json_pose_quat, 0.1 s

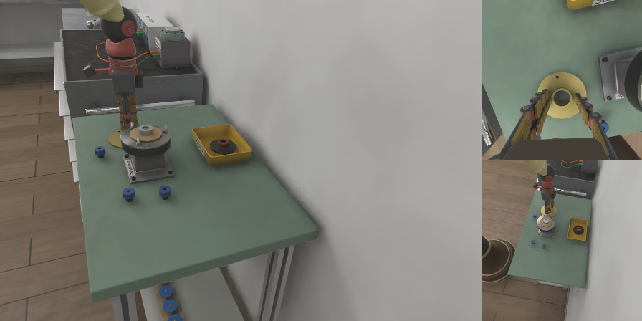R 579 393 28, 0 0 -100, 3 -100 0, 57. Camera 662 -508 507, 22 81 -54, 97 -21 9
{"arm": {"position": [0.579, 0.393, 0.028], "rotation": [0.001, -1.000, -0.016, 0.002], "gripper": 0.057}}

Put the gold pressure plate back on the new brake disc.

{"arm": {"position": [0.579, 0.394, 0.029], "gripper": 0.017}}
